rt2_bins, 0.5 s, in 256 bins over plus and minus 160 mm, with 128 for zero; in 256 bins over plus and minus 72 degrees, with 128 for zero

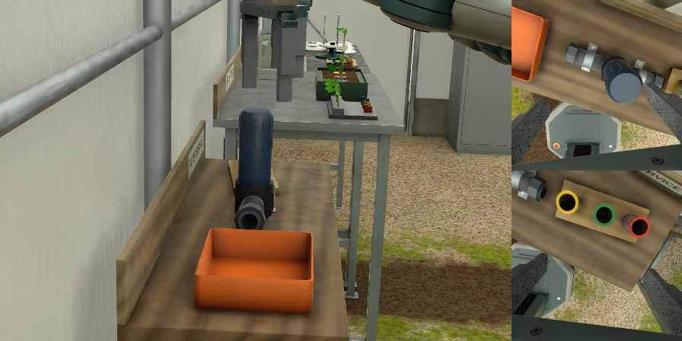R 489 -391 1062, 0 0 -100, 0 -100 0, 128. L 617 -92 1070, 0 0 -100, 16 -99 0, 128. Camera 1003 1252 1297, -26 -93 -26, -97 26 3

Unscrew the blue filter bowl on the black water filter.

0 128 128 128 128 128 128 0 131 101 129 129 128 68 0
